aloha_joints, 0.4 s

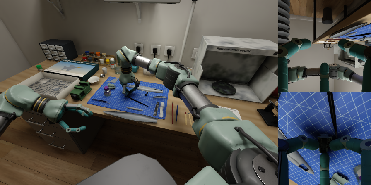R joints 83 30 -77 59 -140 117 95, 633 -273 21, 0 0 -100, 28 96 0, 21, tips 0 -19 132, 16 9 132, -16 9 132. L joints 63 21 -50 77 -103 109 19, 490 -8 85, -40 -75 -53, 89 -17 -42, 58, tips 0 37 146, 32 -19 147, -32 -19 147. Torso joints 199. Camera 101 -44 495, 67 -39 -64, -50 -87 0
[1.106, 0.368, -0.879, 1.347, -1.790, 1.905, 0.324, 0.41, 0.000, 0.037, 0.146, 0.032, -0.019, 0.147, -0.032, -0.019, 0.147, 1.448, 0.528, -1.336, 1.035, -2.441, 2.044, 1.656, 0.15, 0.000, -0.019, 0.132, 0.016, 0.009, 0.132, -0.016, 0.009, 0.132, 0.199]

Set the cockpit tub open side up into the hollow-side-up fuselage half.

[1.106, 0.368, -0.880, 1.347, -1.790, 1.905, 0.324, 0.41, 0.000, 0.037, 0.146, 0.032, -0.019, 0.147, -0.032, -0.019, 0.147, 1.476, 0.552, -1.356, 1.261, -2.423, 2.104, 1.661, 0.13, 0.000, -0.018, 0.132, 0.015, 0.009, 0.131, -0.015, 0.008, 0.132, 0.199]
